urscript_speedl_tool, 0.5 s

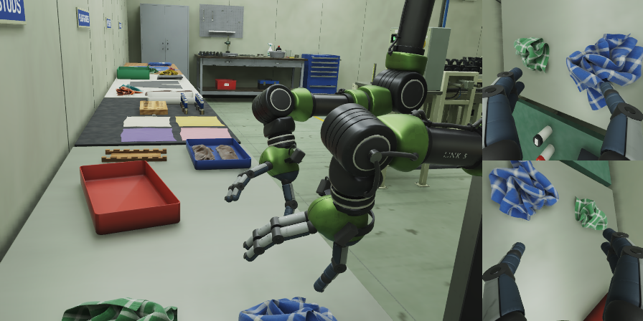R 52 339 786, -36 70 -62, -81 -56 -17, 120, tips 0 -69 146, 12 68 146, -12 68 147. L 86 339 576, -56 81 20, 83 53 17, 120, tips 0 69 145, 12 -68 147, -12 -68 147. Base. Camera 1316, 1 29 96, 100 -4 0

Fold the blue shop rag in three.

speedl(in_tool([-0.002, 0.000, -0.001, 0.00, 0.00, 0.00]), a=5) # right
rq_move(13) # right
set_thumb([0.000, 0.000, 0.000]) # right
set_index([0.000, 0.000, 0.000]) # right
set_middle([0.000, 0.000, 0.000]) # right
speedl(in_tool([0.002, 0.000, 0.000, 0.00, 0.00, 0.00]), a=5) # left
rq_move(13) # left
set_thumb([0.000, 0.000, 0.000]) # left
set_index([0.000, 0.000, 0.000]) # left
set_middle([0.000, 0.000, 0.000]) # left
set_base([0.000, 0.014, 0.000])
